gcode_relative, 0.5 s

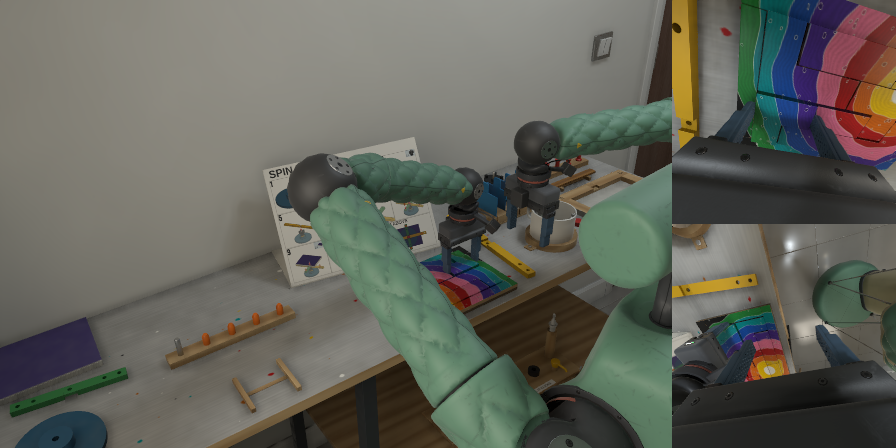R 447 -301 183, 0 0 -100, -98 21 0, 85. L 614 -290 37, 0 0 -100, 21 98 0, 78. Base. Camera -146 741 889, 66 -56 -50, -67 -74 -7

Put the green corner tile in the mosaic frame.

T2 G91 G1 X0.3 Y0.2 Z-1.1 A0.0 B0.0 C0.0 S92.8
